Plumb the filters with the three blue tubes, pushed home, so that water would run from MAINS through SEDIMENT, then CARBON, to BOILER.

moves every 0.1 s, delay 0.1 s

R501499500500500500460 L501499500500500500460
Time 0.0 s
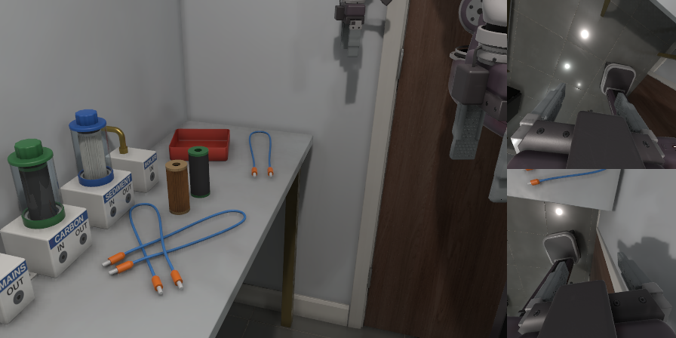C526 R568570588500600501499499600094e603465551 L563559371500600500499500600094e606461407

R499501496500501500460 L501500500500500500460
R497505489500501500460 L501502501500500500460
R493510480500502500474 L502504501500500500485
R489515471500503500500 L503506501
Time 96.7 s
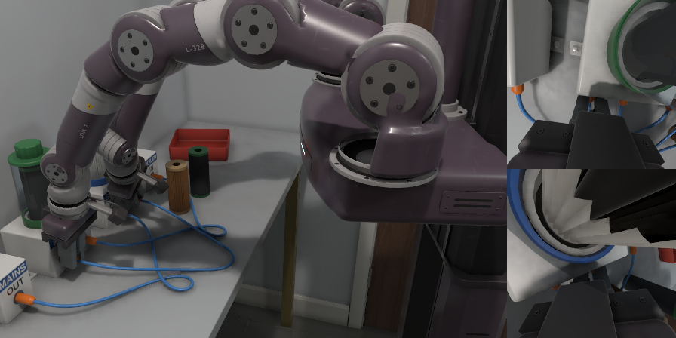C526 R430637495495583555526448581015e473532467 L414638436483597516530490595014e467530410

hold
R502500500500500500522 L502499499500500500522
R500499500 L501499499
hold
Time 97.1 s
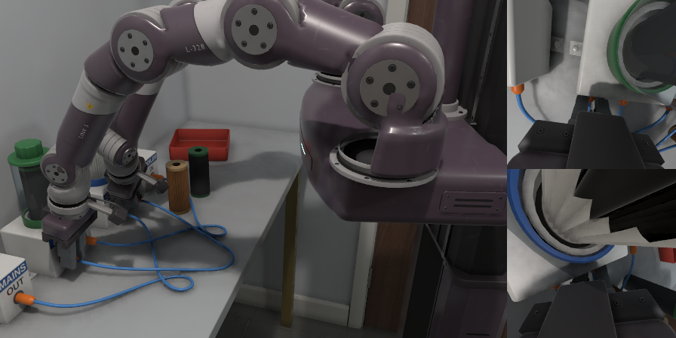C526 R430637495495583555526448581032e473532467 L414638436483597516530490595032e468530410

R500498499500500500514 L500497500500500500514
R501493495 L502492499
R502486491 L503484497
R504476487 L506474495
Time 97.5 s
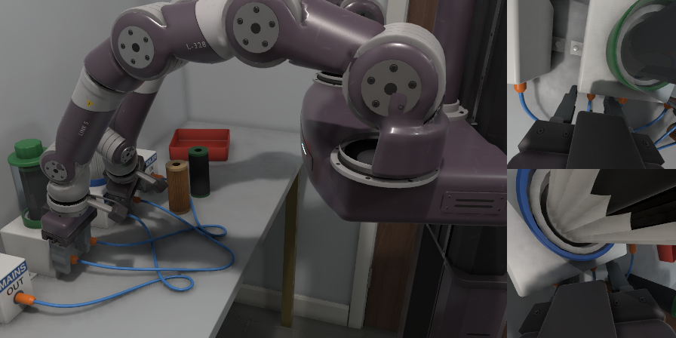C526 R430636493495583555526448581051e473532466 L414636436483597516530490595050e468529410

R506468486498499501500 L509465493
R511459492493498502500 L513458492
R518452498487497502500 L517455491498500501500
R523448498480497503500 L521450493496500501500
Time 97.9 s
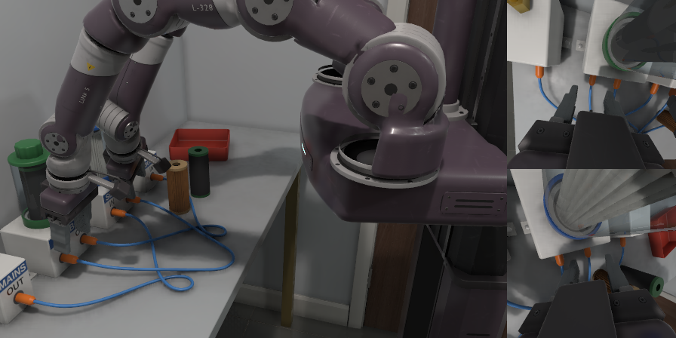C526 R433622489492587549524454585051e476518465 L418621433482597516530490595050e470515409

R525449494475496503500 L524448495495499501500
R523455492475496503500 L523453496495498501500
R519461493478497503500 L520461497495499500500
R514470495483498503500 L515471497496499500500
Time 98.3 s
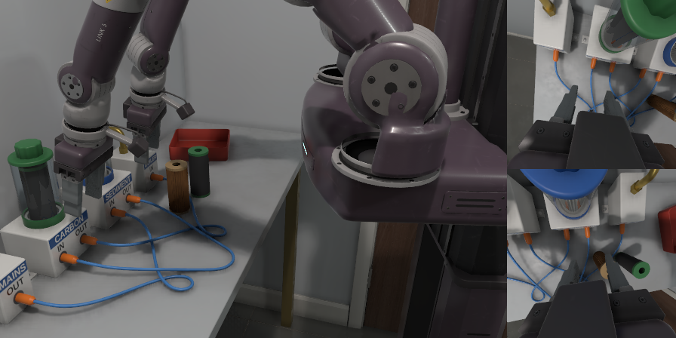C526 R443602487485597518520485597051e488490475 L427602431480597509529497596050e479495408

R509479496488499502500 L510480498
R505489498494499501500 L506490499
R502496499 L502496499499500500500
L501499499
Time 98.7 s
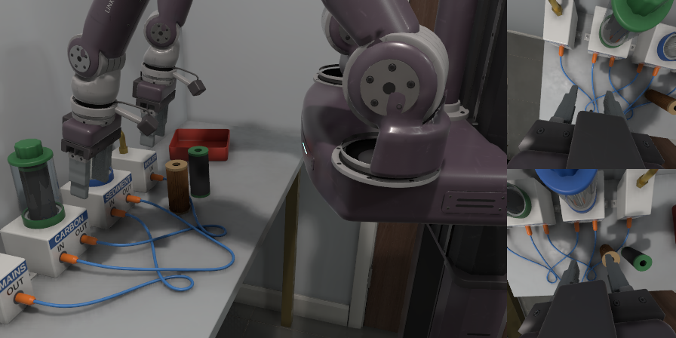C526 R446595485482598504519500598051e494480480 L430595430479598507528499596050e485487407

hold
hold
hold
hold
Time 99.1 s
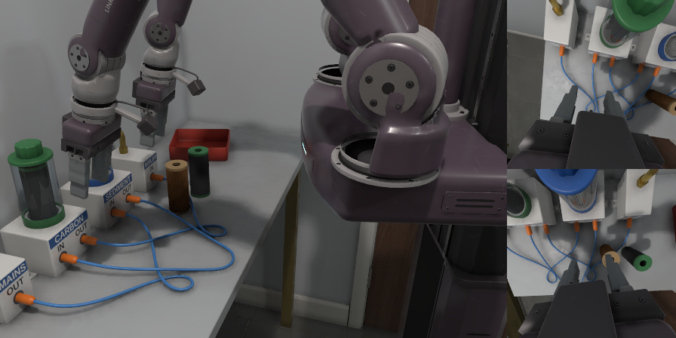C526 R446595485482598504519500598051e494480480 L430595430479598506528500596050e485487408

hold
hold
hold
hold
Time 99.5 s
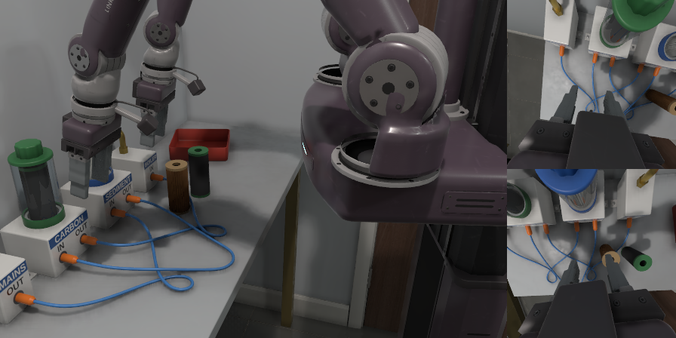C526 R446595485482598504519500598051e494480480 L430595430479598506528500596050e485487408

done
